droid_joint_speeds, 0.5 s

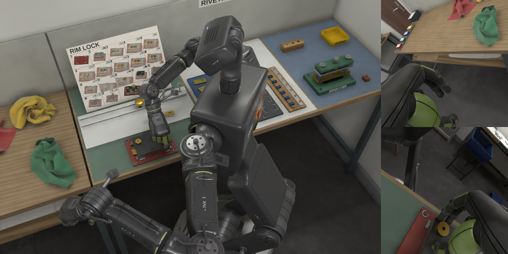R joints 62 33 -87 108 97 -69 -67, 296 -33 873, 1 -1 -100, -70 71 -1, 33, tips 15 23 125, 24 71 126, 6 71 125, -10 41 66, -22 40 59. L joints 87 119 -74 123 95 -63 6, 300 485 1101, 0 -1 -100, -100 0 0, 36, tips 15 -21 125, 24 -72 126, 6 -72 126, -10 -40 66, -22 -39 60. Torso joints 469. Base. Camera -233 861 2169, 27 -59 -76, -92 -39 -2

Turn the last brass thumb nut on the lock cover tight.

[0.22, -0.65, -0.26, -0.47, 0.12, -0.97, -1.55, 0.66, 0.000, 0.000, 0.000, 0.000, 0.000, 0.000, 0.000, 0.000, 0.000, 0.000, 0.000, 0.000, 0.000, 0.000, 0.000, 0.00, 0.00, 0.00, 0.01, 0.00, 0.00, 0.01, 0.62, 0.000, 0.000, 0.000, 0.000, 0.000, 0.000, 0.000, 0.000, 0.000, 0.000, 0.000, 0.000, 0.000, 0.000, 0.000, 0.000, 0.000, 0.000, 0.000]
